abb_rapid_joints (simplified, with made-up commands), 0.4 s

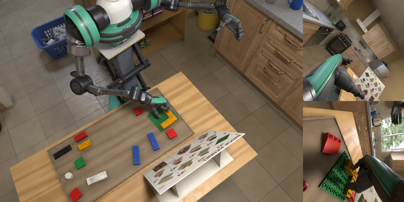R joints 15 28 -24 108 47 -60 -70, 494 -102 938, 58 -6 -81, 6 100 -3, 26, tips 15 18 124, 14 74 125, 7 44 74, -10 41 64, -21 39 59. L joints -11 44 32 106 -66 46 -149, 473 377 1191, 39 -92 -2, -92 -39 2, 96, tips 15 12 123, 21 -106 124, 4 -106 125, -13 -107 122, -28 -104 102. Torso joints 363. Base. Camera 892 -485 2014, -40 31 -86, 66 75 -4
T_ROB_R: MoveAbsJ [14.9,28.2,-24.5,108.3,46.8,-60.5,-69.9], v10, fine, tool0;
T_ROB_R: g_MoveTo 25.5;
T_ROB_R: Set_thumb [14.8,18.4,124.3];
T_ROB_R: Set_index [13.7,74.2,125.1];
T_ROB_R: Set_middle [6.7,43.5,73.9];
T_ROB_R: Set_ring [-10.3,40.7,64.5];
T_ROB_R: Set_little [-21.3,38.7,58.7];
T_ROB_L: MoveAbsJ [-11.4,43.8,31.7,105.8,-66.4,45.6,-148.8], v10, fine, tool0;
T_ROB_L: g_MoveTo 96.0;
T_ROB_L: Set_thumb [15.1,12.0,123.1];
T_ROB_L: Set_index [21.1,-105.6,124.2];
T_ROB_L: Set_middle [4.0,-106.2,125.3];
T_ROB_L: Set_ring [-12.6,-106.9,121.5];
T_ROB_L: Set_little [-28.1,-104.4,102.2];
Set_torso [362.6];
Set_base [0.0,0.0,0.0];

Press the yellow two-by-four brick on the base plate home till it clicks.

T_ROB_R: MoveAbsJ [14.4,27.8,-25.6,105.6,46.2,-59.2,-71.1], v50, fine, tool0;
T_ROB_R: g_MoveTo 25.7;
T_ROB_R: Set_thumb [14.9,18.0,124.4];
T_ROB_R: Set_index [15.8,75.2,125.1];
T_ROB_R: Set_middle [6.7,43.6,74.1];
T_ROB_R: Set_ring [-10.3,40.7,65.4];
T_ROB_R: Set_little [-20.7,38.8,58.7];
T_ROB_L: MoveAbsJ [-10.9,44.1,31.1,105.3,-66.4,45.5,-148.7], v10, fine, tool0;
Set_torso [361.7];
Set_base [0.1,0.0,0.0];
